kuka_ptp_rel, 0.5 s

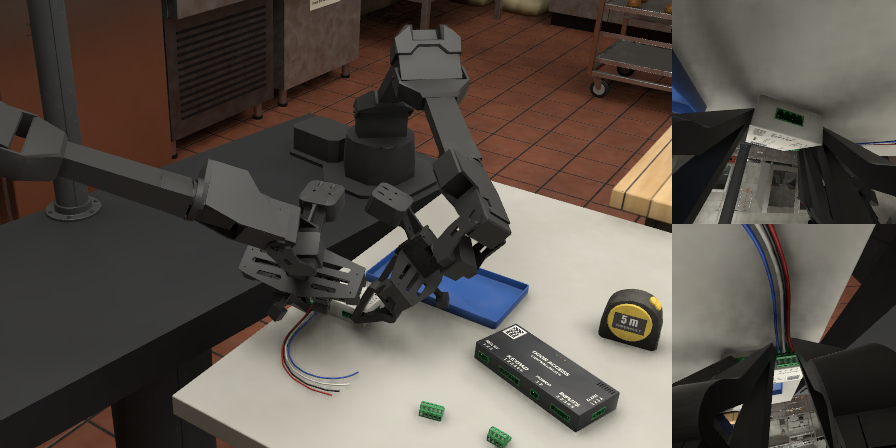R joints 52 35 79 35 55 -77, 321 23 23, -21 50 -84, -93 -36 2, 17. L joints 38 49 58 37 98 -127, 361 77 20, -65 -25 -72, 32 -95 4, 57. Camera 931 -639 634, -58 66 -48, 74 67 3

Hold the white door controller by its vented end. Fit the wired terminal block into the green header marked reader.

R: PTP_REL {A1 -0.92, A2 0.00, A3 0.00, A4 -0.19, A5 0.01, A6 -0.04}
R: GRIP(15.4)
L: PTP_REL {A1 0.00, A2 0.00, A3 -0.01, A4 -0.01, A5 0.09, A6 0.41}
L: GRIP(45.5)
